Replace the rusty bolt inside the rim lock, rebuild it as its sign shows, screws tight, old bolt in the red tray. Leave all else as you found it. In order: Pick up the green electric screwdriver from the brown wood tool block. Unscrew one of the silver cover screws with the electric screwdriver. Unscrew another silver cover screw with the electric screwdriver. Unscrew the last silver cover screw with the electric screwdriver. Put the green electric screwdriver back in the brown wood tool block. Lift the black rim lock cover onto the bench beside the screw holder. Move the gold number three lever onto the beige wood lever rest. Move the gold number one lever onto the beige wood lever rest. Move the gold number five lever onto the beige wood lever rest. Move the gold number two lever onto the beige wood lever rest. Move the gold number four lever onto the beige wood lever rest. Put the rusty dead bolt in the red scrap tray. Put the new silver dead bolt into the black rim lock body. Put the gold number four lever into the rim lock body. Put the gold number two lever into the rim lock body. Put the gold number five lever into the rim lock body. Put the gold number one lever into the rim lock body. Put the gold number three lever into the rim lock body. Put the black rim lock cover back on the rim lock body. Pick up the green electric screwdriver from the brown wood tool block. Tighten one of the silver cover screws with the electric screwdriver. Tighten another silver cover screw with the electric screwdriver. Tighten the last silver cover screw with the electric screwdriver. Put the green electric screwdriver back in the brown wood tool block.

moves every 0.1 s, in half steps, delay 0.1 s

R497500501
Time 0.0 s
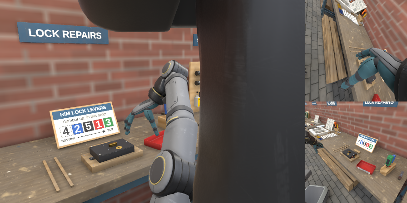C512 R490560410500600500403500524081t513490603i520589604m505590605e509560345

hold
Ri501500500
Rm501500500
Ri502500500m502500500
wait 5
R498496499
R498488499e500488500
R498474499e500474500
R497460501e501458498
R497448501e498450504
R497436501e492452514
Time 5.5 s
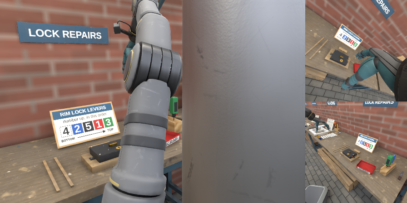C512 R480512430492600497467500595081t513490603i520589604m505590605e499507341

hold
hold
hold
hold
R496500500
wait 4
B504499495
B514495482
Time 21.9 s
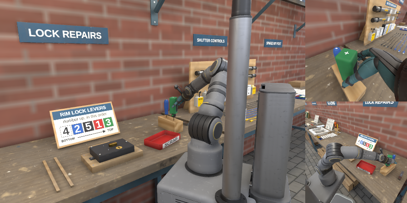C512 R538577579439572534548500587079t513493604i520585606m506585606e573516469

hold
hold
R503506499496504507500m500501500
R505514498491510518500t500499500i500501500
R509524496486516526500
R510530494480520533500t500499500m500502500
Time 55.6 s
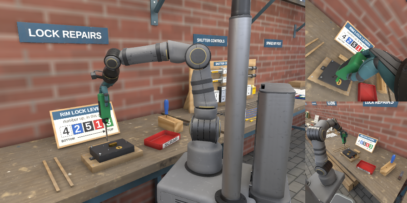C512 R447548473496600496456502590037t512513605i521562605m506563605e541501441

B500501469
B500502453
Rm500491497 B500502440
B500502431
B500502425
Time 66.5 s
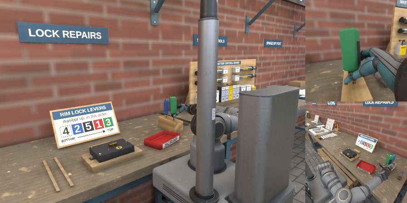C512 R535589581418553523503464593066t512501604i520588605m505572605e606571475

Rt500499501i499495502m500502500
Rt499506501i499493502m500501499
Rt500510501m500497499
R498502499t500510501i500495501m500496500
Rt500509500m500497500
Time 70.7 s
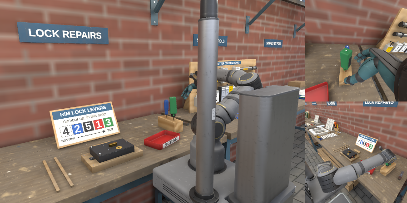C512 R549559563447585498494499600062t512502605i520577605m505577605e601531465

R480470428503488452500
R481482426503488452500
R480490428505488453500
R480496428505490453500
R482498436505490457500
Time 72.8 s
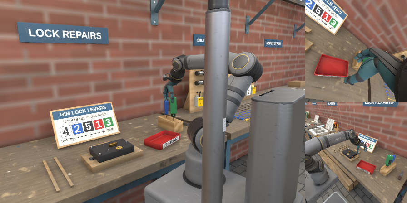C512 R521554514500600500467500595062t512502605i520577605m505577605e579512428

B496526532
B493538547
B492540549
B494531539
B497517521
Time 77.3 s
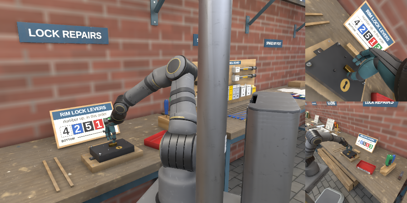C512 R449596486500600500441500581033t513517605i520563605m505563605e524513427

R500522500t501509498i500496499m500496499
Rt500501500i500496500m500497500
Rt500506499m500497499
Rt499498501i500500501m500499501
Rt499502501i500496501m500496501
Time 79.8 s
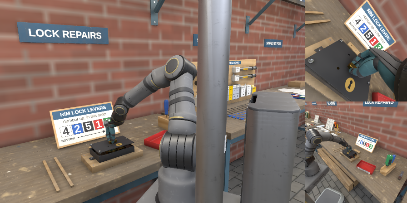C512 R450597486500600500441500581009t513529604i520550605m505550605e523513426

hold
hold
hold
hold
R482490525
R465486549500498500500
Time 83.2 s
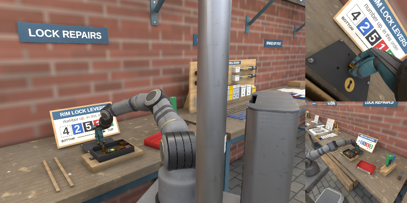C512 R427611516500600500440500580013t513527605i520553606m505552606e505544449

Rt500489500i500510500m500510500
hold
Rt500495500
hold
hold
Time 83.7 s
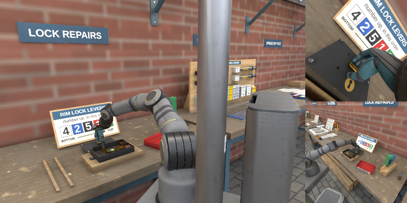C512 R428611516500600500440500580034t513516604i520563605m505563605e505544449

R498488499
R498466499
R504442493
R515422481
R532426458
R550444432e565416464
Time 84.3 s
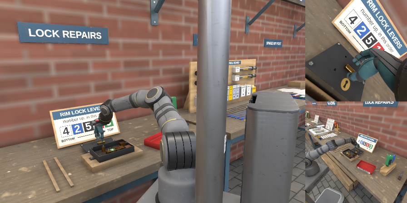C512 R428603515500600500440500580035t512515604i520563605m505563605e506540448

R566472411t500501500i500499500e576410452
R577490398e573410440
R579500395498502499500e562412427
R580502393e551416414
R575510399m501499500e537428413
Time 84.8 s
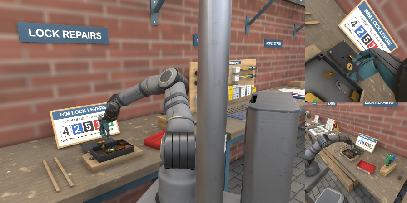C512 R441596498500600501440499580034t513516604i520562605m505563605e520522438

R566520411497502501500e522442421
R548534433
R526546460
R511544483
R502530496
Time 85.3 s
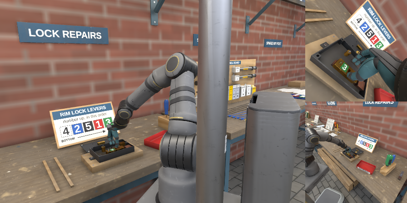C512 R453601482499600501441499581034t513516604i520562605m506562605e523510423

hold
hold
Rt500505500i500496500m500495500
hold
Ri500495500m500495500
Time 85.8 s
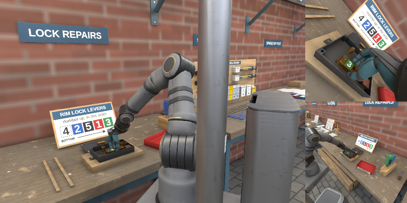C512 R454604481499600500441500581031t513518604i520561605m506561605e522511424

Rt500501500i500496500m499500500
Ri499500500m500499500
Rt500505499i500499500m500497499
Rt501510498i500497499m500495498
Rt501509498
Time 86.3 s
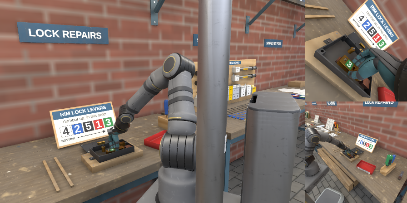C512 R454604481499600500441500581025t513520604i520558605m506558605e522511424

Rt501509498i499496499m500495499
hold
hold
Ri500496499
hold
R499502502
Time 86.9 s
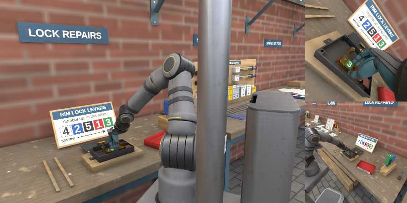C512 R454604481499600500441500581024t513521604i520558605m506558606e522511424

R498502504
hold
hold
hold
R500492500
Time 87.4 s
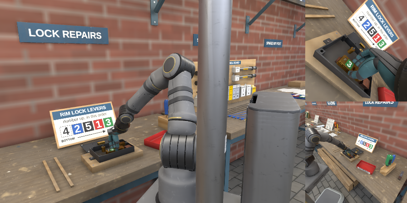C512 R454604481499600500441500581024t513521604i520558605m506557606e522511424

R500482500
R500470500
R496462495
R477464474
R453472448
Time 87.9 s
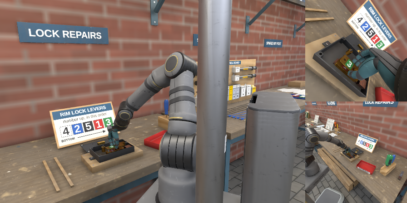C512 R453600481499600500441500581024t513521604i520558605m506557606e523510422

R431488422e459482471
R418500408e451488478
R413508403
R412510403
R413512403
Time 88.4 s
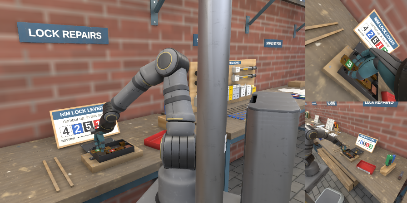C512 R439598465500600500441500581024t513521604i520558605m506557606e516507417

R414514402
R414514402e447520519
R413514403
R417520405
R420528412
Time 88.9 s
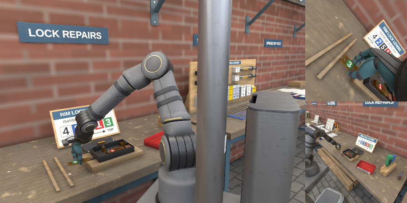C512 R421601444500600500441500581024t513521604i520558605m506557606e505509419

R439540431
R459544453
R480534478
R493518492
hold
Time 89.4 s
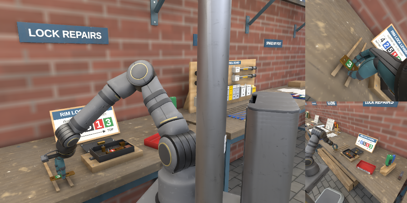C512 R411609432500600500441500581024t513521604i520558605m506557606e492516422

hold
hold
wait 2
R498520499504498497500
R499540497506498494500
R497544496506498492500e469528515
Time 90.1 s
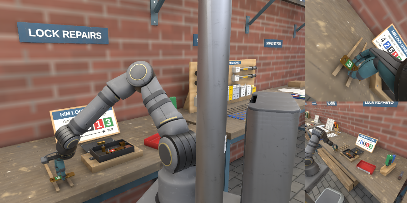C512 R411610432500600501441499581024t513521604i520558605m506557606e491516422

R498532499505500496500
R500516500
hold
hold
hold
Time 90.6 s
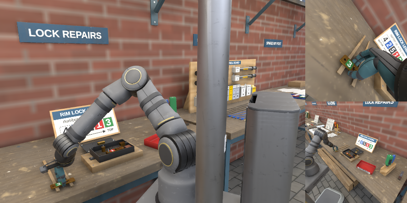C512 R411616432503600504441499580024t513521604i520558605m506557606e487520424

Rt500506499i500498500
Rt500502500i500499500m500499500
Rt500499500i500501500m500501500
Rt500499500i500501500m500501500
Rt500498500i500502500m500502500
Rt500498500i500502500m500502500
hold
Rm500502500
R499496502
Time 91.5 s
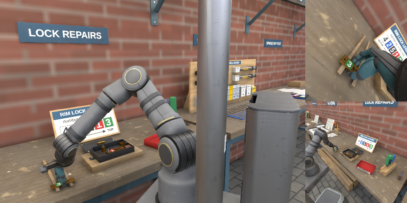C512 R411616432503600504441499580030t513518605i520561605m506560606e487520424

R499482502m499501499
R503462504i500501500
R514438517
R528426533t500499500i500501500m500501500
R548432558
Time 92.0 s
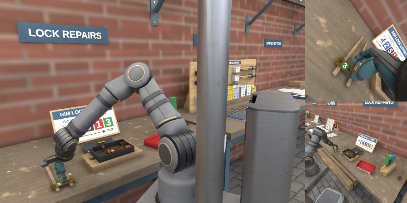C512 R411609433502600504441499581032t513517605i520561605m505562605e490518423

R565448578497500501500t500499500i500501500e578458481
R578468592t500499500e577466484
R583480599497500501500t500499500i500501500m500501500
R583486599497500501500t500499500
R585488600t500498500i500501500m500501500
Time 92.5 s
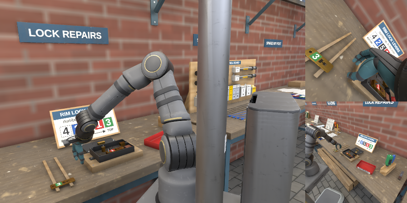C512 R425601450502600502441499580034t512516604i520563605m505563605e505509419

R585488600497500501500t500499500
R585488600t500499500i500501500m500501500e551496502
R584490602499502502500e553504515
R581492598499502502500t500499500i500501500m500501500
R573502589
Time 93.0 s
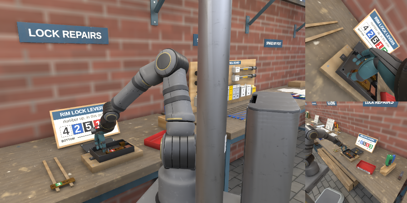C512 R443598470501600501441500581036t512515604i520564605m505564605e515507418

R560514573499500502500
R540528549
R521536525
R506536506
R500530500
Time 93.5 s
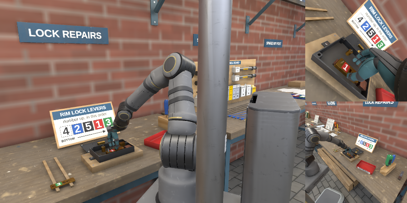C512 R453602482500600500441500581037t512515604i520564605m505565605e522510423

R498520499
hold
hold
Rt501503500i500497500m500497500
Rt501505500i500495500m500495500
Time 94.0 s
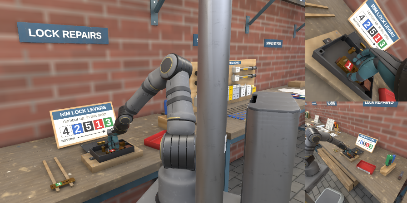C512 R453606482500600500441500581038t512514604i520564605m505564605e520511424

Rt500505500i500495500m500495500
Rt500499500i500495500m500495500
Rt500499500i500495500m500495500
Ri500495500m500495500
Ri500495500m500495500
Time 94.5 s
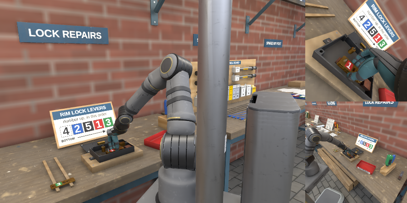C512 R453606482500600500441500581029t512515605i520556605m505557605e520511424

Ri500495500m500495500
Ri500495500m500495500
Rt501505499i499499499m500499499
Rt501510499i499498499m500499499
Rt501513498i499497499m500498498
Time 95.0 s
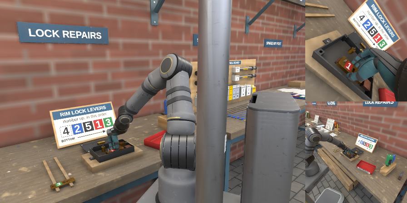C512 R453606482500600500441500581025t513515605i520553605m505553605e520511424

Rt501511498
Rt500510498i499494498m500495498
hold
hold
R500488500
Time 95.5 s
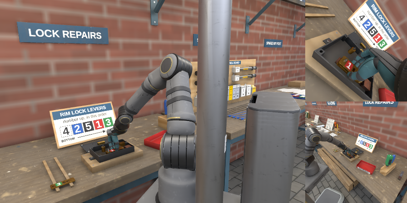C512 R453606482500600500441500581024t512517604i520553605m506553605e520511424

R500476500
R503462499
R497456496
R471460478e501492485
R439472453e477492488
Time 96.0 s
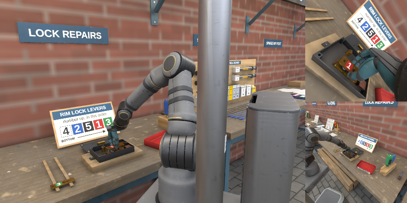C512 R453600482500600500441500581024t512517604i520553605m506553605e522510422

R409488433e454496493
R393500420e439500499
R389510415e434508508
R387512414
R387514414
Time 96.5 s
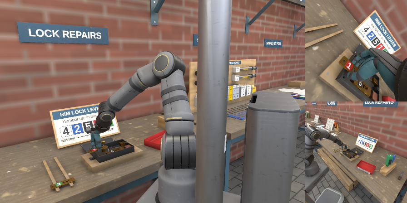C512 R434598467500600500441500581024t512517604i520553605m506553605e513509421

R387514414
R389516415
R392520417e420544518
R404536426
R419552439
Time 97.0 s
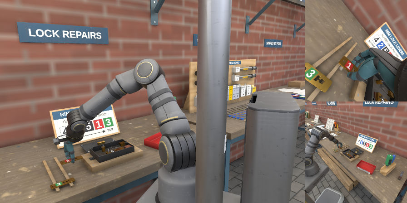C512 R411602450500600500441500581024t512517604i520553605m506553605e498515425

R448562461
R475564480
R494554494
R500540500
R502522501
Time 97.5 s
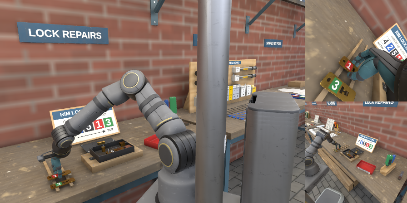C512 R402614443500600500441500581024t512517604i520553605m506553605e486524427

hold
hold
R500500500498500499500
hold
hold
